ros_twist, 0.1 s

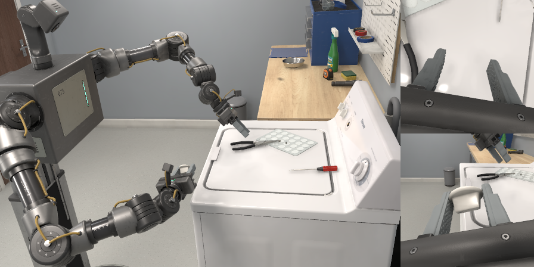R 525 -76 128, 7 100 0, 96 -7 26, 39. L 685 243 106, 68 -17 -71, 6 -96 29, 57. Camera 855 -1113 775, -23 87 -43, 97 21 -9

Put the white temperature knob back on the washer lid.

right_twist: {linear: {x: 0.000, y: 0.004, z: 0.001}, angular: {x: 0.00, y: 0.00, z: 0.00}}
right_gripper: {position: 0.029}
left_twist: {linear: {x: -0.169, y: -0.191, z: 0.045}, angular: {x: -0.45, y: -0.10, z: -0.11}}
left_gripper: {position: 0.057}
